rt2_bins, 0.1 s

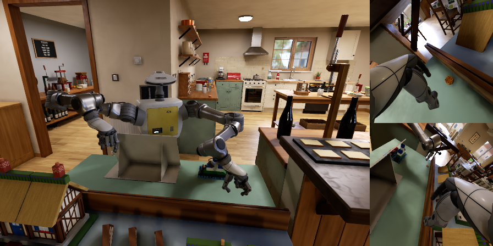R 463 -359 258, -2 -1 -100, 71 70 -2, 34, tips 13 16 134, 16 86 135, 7 47 80, -11 43 71. L 768 140 83, -1 0 -100, -69 -73 1, 28, tips 14 -19 124, 17 -80 124, 6 -47 80, -11 -43 71. Base. Camera 1336 -342 637, -88 37 -30, 38 92 0

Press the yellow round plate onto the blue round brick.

0 128 128 128 128 128 128 171 128 128 128 128 128 128 128 128 128 128 128 128 136 126 120 127 128 138 183 128 128 127 128 128 128 128 128 128 128 128 128 128 128 128
